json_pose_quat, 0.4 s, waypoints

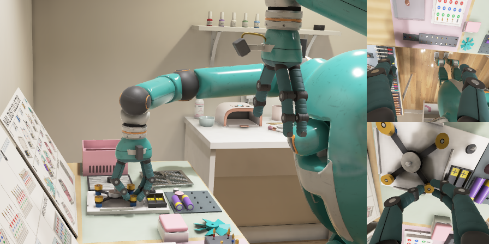R 557 -103 42, 1 0 -100, -98 -20 -1, 11, tips 0 -15 145, 12 13 146, -12 15 147. L 383 302 318, 0 0 -100, 0 -100 0, 126, tips 0 75 145, 12 -74 147, -12 -74 147. Base. Camera 746 1070 481, -25 -95 -21, -97 25 4
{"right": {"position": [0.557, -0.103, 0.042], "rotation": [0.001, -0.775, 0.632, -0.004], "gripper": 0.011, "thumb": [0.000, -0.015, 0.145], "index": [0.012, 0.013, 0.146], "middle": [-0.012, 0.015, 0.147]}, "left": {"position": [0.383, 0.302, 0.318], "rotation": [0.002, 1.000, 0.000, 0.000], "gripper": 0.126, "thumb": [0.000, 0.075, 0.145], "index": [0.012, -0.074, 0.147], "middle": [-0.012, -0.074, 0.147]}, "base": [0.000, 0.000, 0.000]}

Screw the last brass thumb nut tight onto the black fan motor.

{"right": {"position": [0.557, -0.104, 0.043], "rotation": [0.003, -0.454, 0.891, -0.007], "gripper": 0.000, "thumb": [0.000, 0.008, 0.133], "index": [0.012, -0.006, 0.138], "middle": [-0.012, -0.006, 0.137]}, "left": {"position": [0.384, 0.301, 0.319], "rotation": [0.000, 1.000, 0.000, 0.000]}}
